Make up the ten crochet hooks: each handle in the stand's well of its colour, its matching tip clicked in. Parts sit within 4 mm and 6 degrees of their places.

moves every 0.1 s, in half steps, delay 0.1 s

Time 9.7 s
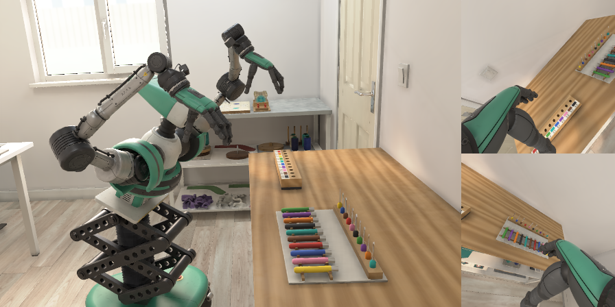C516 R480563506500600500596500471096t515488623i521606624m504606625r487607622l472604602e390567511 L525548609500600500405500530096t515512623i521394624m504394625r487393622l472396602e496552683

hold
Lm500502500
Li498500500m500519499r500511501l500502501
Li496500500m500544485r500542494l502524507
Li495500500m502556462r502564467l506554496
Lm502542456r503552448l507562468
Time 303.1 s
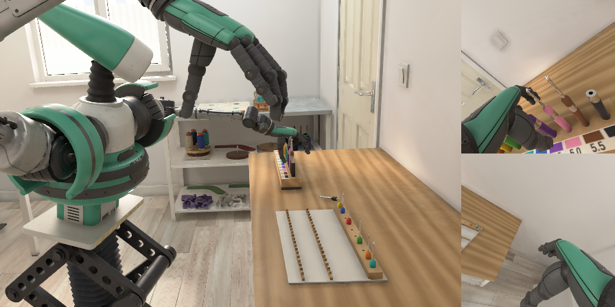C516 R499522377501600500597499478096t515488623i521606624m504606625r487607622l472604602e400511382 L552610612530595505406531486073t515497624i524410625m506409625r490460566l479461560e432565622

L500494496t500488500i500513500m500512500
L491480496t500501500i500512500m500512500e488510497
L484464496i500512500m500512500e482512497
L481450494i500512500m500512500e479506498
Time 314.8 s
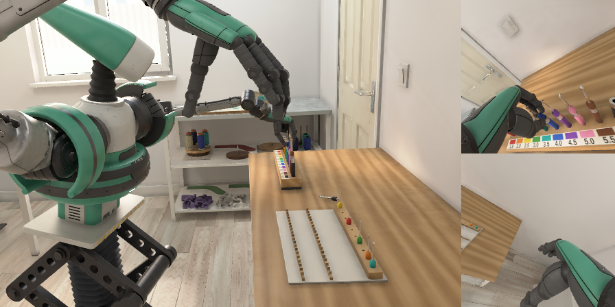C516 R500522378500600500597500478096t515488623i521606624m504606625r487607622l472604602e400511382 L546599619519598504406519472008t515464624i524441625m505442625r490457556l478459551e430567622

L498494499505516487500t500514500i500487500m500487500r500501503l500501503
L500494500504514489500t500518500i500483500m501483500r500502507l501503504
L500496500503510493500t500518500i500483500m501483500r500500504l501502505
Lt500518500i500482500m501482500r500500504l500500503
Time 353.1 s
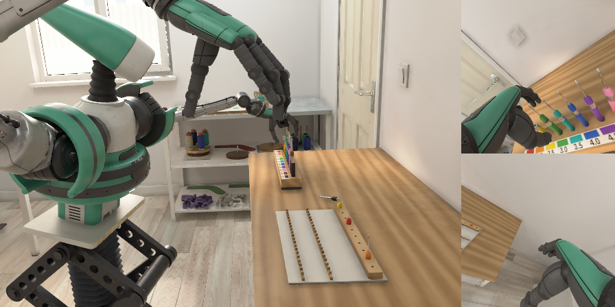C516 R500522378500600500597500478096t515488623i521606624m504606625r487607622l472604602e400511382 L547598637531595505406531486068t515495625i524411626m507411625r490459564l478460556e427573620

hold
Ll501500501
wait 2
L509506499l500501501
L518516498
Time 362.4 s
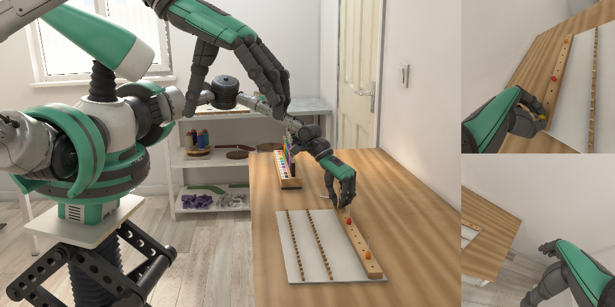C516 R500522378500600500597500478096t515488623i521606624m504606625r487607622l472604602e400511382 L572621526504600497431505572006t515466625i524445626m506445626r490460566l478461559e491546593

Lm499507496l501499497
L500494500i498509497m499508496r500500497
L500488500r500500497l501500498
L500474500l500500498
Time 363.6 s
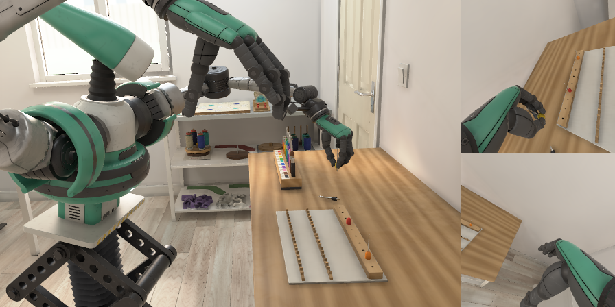C516 R500521378500600500597499478096t515488623i521606624m504606625r487607622l472604602e400511381 L570590534504600497426505567003t515463624i524444625m506445625r490459557l478459552e484538600

L480450600500476500500r499499499e444510549
L480456604500474500500e443518546
L479464606500470500500e442522542
L479468608500468500500
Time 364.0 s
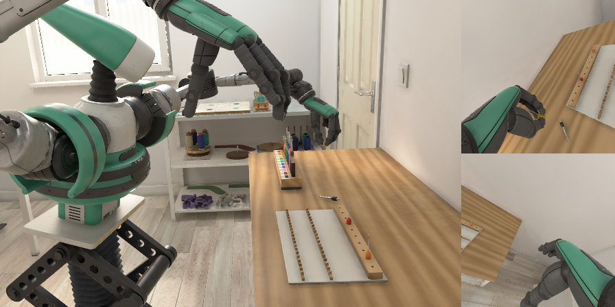C516 R500522378500600500597500478096t515488623i521606624m504606625r487607622l472604602e400511382 L566580555506600497415506552003t515463624i524444626m506445625r490458556l478458551e472539610

L478474610499468502500
L477482611501468503500
L477488611502468501500
L477494611500466500500
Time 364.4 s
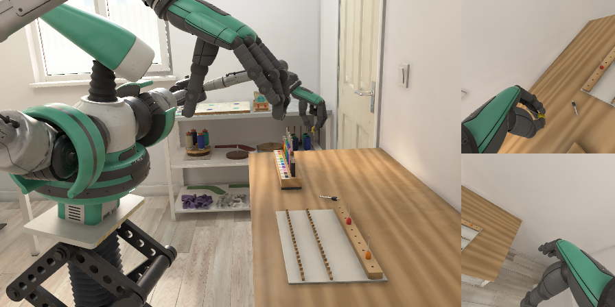C516 R500522378500600500597500478096t515488623i521606624m504606625r487607622l472604602e400511382 L561575578505600498405506531003t515463624i524444626m506445625r490458556l478458551e461546617

L476498613500466500500
L478500614500466500500i497510496r500499500
L479500612500468500500
L477498611502470501500e475528503
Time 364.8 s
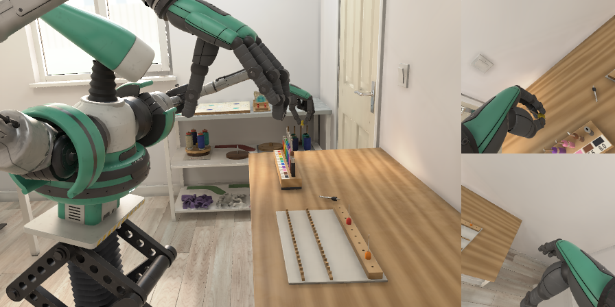C516 R500522378500600500597500478096t515488623i521606624m504606625r487607622l472604602e400511382 L556575602506600498400506506003t515463624i524444626m506445625r490457556l478458551e452553621

L477498611502470501500
L478500610500470500500
L477502611500472500500
L479510606500476500500
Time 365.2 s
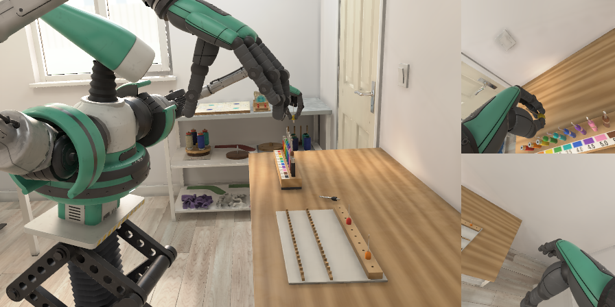C516 R500522378500600500597500478096t515488623i521606624m504606625r487607622l472604602e400511382 L552575623506600499401506487003t515463624i523444626m506445625r490457556l478458551e447558622

L481520596502480501500
L486536572502484501500e492518499
L492552542503488499500
L497562518501492498500
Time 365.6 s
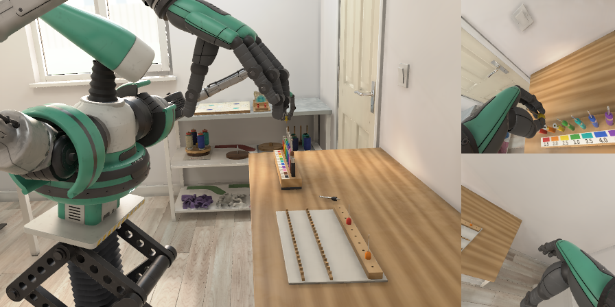C516 R500521378500600500597499478096t515488623i521606624m504606625r487607622l472604602e400511382 L548579643506600500404506472003t515463624i523444626m506445625r490457556l478458551e444561622

L498568506
L500556500
L498540499
L500524500
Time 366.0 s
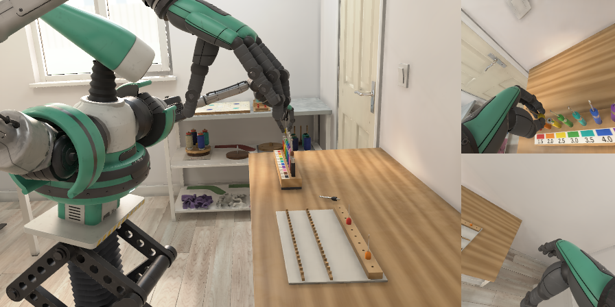C516 R500522378500600500597500478096t515488623i521606624m504606625r487607622l472604602e400511382 L548594645506600501405506469003t515463624i523444626m506445625r490457556l478458551e441564622

L500514500
L500506500
hold
L500500500
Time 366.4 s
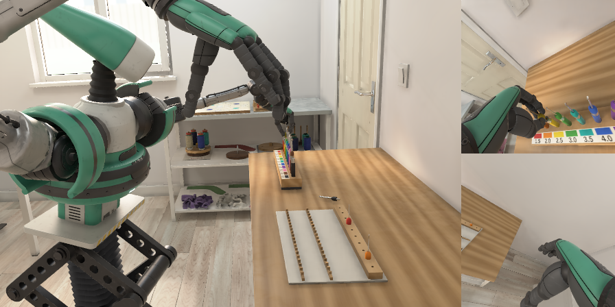C516 R500522378500600500597500478096t515488623i521606624m504606625r487607622l472604602e400511382 L548596645507600501405506469003t515463624i523444626m506445625r490457556l478458551e440564622

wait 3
L499500497502498501500
L499502497
L500506500
L501508503
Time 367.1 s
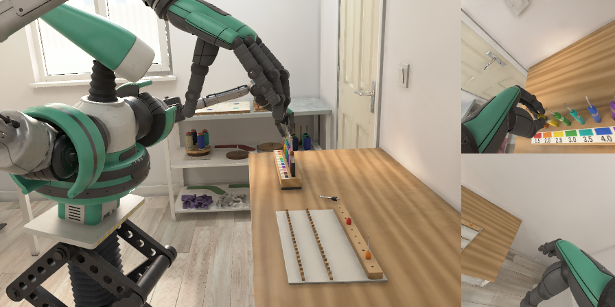C516 R500522378500600500597500478096t515488623i521606624m504606625r487607622l472604602e400511382 L548597645506600502406506468003t515463624i523444626m506445625r490457556l478458551e440564622

L501508503
L500508500t500485495
L498510499
L498512499
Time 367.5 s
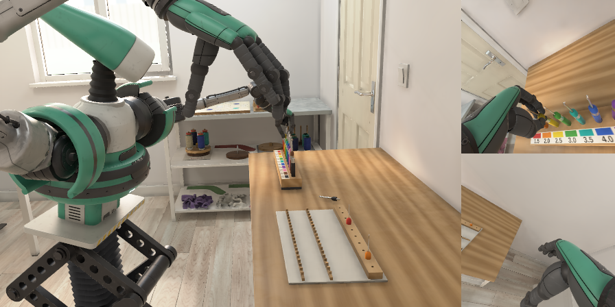C516 R500522378500600500597499478096t515488623i521606624m504606625r487607622l472604602e400511382 L548598645506600502406507468003t515463624i523444625m506445625r490457556l478458551e440564622

L497512501
hold
hold
hold
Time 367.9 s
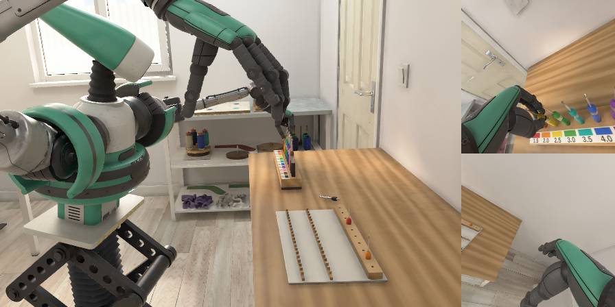C516 R499522378500600500597499478096t515488623i521606624m504606625r487607622l472604602e400511382 L548599645507600502406507468003t514463624i523445625m506445625r490457556l478458551e440565622

L501510503503500508500
L503510503506500513500
L505508504496500511500
L502508505485498505500
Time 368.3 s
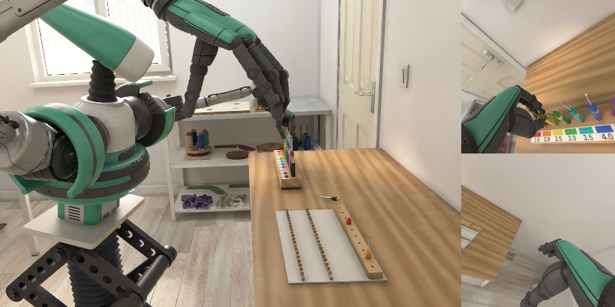C516 R499522378500600500597499478096t515488623i521606624m504606625r487607622l472604602e400511382 L548599645502600504405503468003t514463624i523445625m506445625r490457556l478458551e441563622

L495510507484498491500
L491510505490500481500e468534498
L491510501504500480500e465542497
L493510495514500486500
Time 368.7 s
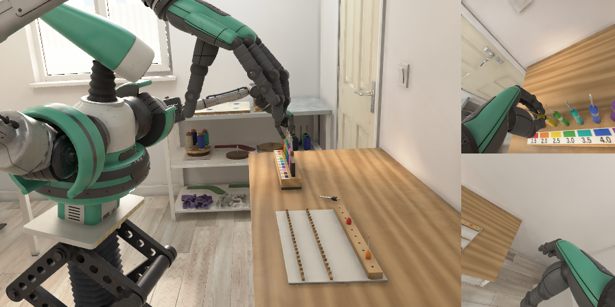C516 R499522378500600500597499478096t515488623i521606624m504606625r487607622l472604602e400511381 L548599646510599496406508467003t514463624i523445625m506445625r490457556l478458551e440565622

L499510493520500499500
L504510495515500510500
L504510501503500514500
L502508505492500510500
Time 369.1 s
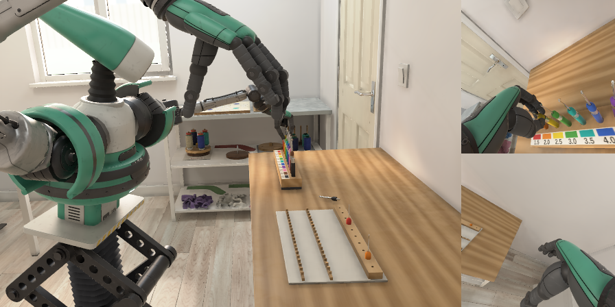C516 R499522378500600500597499478096t515488623i521606624m504606625r487607622l472604602e400511382 L548599645510599507406511469003t514463624i523445625m506445625r490457556l478458551e437567622

L500508506491498505500
hold
L497508501497500501500
hold
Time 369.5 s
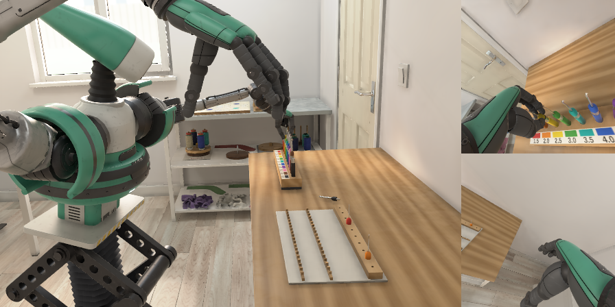C516 R499522378501600500597499478096t515488623i521606624m504606625r487607622l472604602e400511382 L548599645507600503406507468003t514463624i523445625m506445625r490457556l478458551e440565622

L499508502499500502500
hold
L499508502500500500500t501488496i499508497m500505498
L496506500501500492500t500496499i500503499m500502499
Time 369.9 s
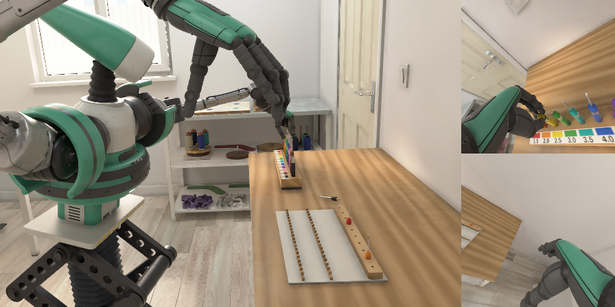C516 R500522378500600500597499478096t515488623i521606624m504606625r487607622l472604602e400511382 L548599645507600502406507468003t514463624i523445625m506445625r490457556l478458551e440565622

L492502499503500482500t500501500i500499500m500499500
L494502500502502484500t500502500i499498500m500499500
L497500501502506490500t500502500i499498500m500498500
L500498500503510493500t500502500i499498500m500497500
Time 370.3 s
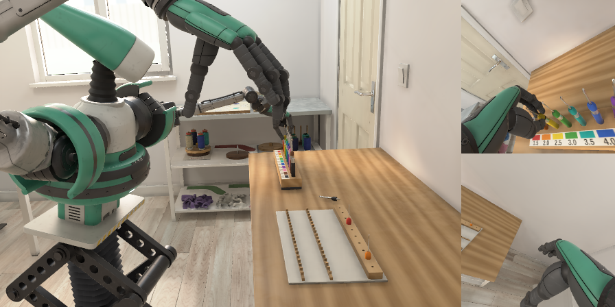C516 R500521378500600500597499478096t515488623i521606624m504606625r487607622l472604602e400511382 L547599645517599504406517469007t514465624i524442626m506443625r490457556l478458551e435569621

L498496499504512489500t500505500i500494500m500493500r500501501l500501501
L498494499505516487500t501511500i500488500m500488500r500500503
L498494499503516486500t501515500i501484500m500484500r500501504l501502505
L498494499503514488500t501518500i500482500m500483500r500503505l501501504
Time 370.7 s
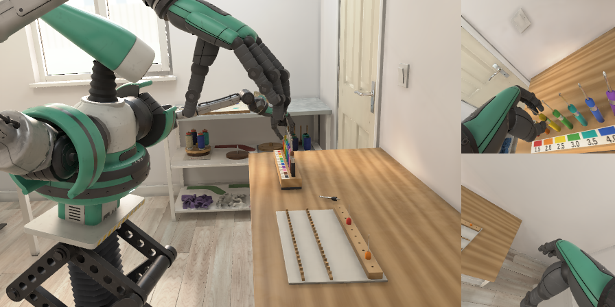C516 R500522378500600500597500478096t515488623i521606624m504606625r487607622l472604602e400511382 L547598645525597505405525479024t514473624i523434626m506434625r490457558l478459552e432571621

L500496500503510493500t501518500i500482500m500482500r500502506
L500498500501506496500t500519500i500483500m501482500r500500504l501501503
Lt500514500i500487500m501486500r500499503
Lr500500502l500501503
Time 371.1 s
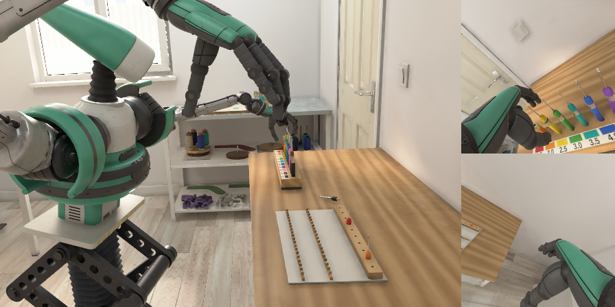C516 R500522378500600500597500478096t515488623i521606624m504606625r487607622l472604602e400511382 L547598645530595504406530485068t515495624i524412626m506412625r490459564l479461557e430573620

Lm500497500l500500502
Li500499500
Lr500500501
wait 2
L507506499e507504499
L515516500e513504499
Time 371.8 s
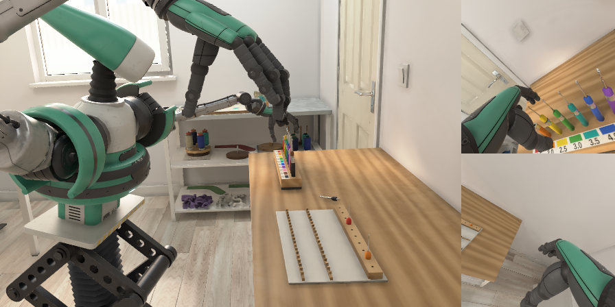C516 R500522378500600500597500478096t515488623i521606624m504606625r487607622l472604602e400511382 L547598645530595504406530485079t515500624i523407626m506406625r490460566l479461559e430573620

L520526499
L519532501
L513528501
L504522500
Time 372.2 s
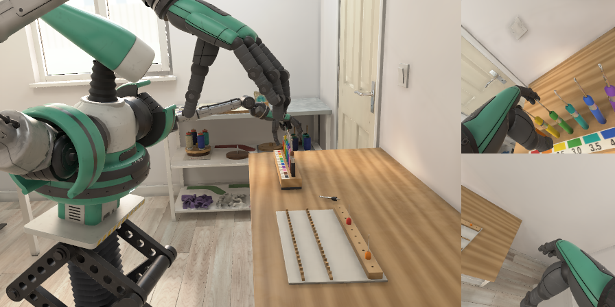C516 R500522378500600500597500478096t515488623i521606624m504606625r487607622l472604602e400511382 L551603645530595504406530485079t515500624i523407626m506406625r490460566l479461559e433573620

L500516500
L500516500
L500514500
L500512500
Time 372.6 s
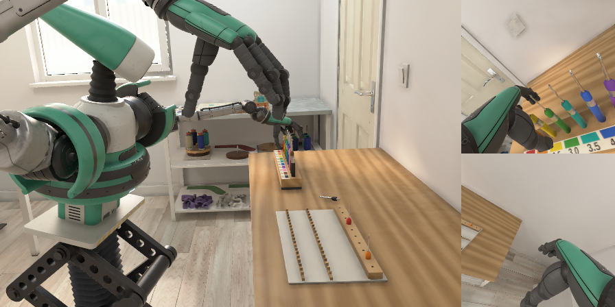C516 R500521378500600500597499478096t515488623i521606624m504606625r487607622l472604602e400511382 L552607645530595504406530485079t515500624i523407626m506406625r490460566l479461559e433573620

L503512499
L508514497
L508518497
L507522499
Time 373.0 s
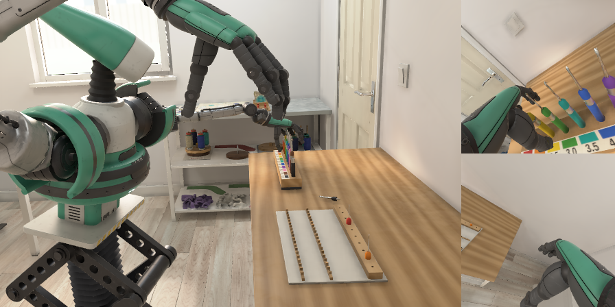C516 R499521378501600500597499478096t515488623i521606624m504606625r487607622l472604602e400511382 L552608645530595504406530485079t515500624i523407626m506406625r490460566l479461559e434572620

L505526504
L503528508
L500532511497500501500
L498534510e501492503
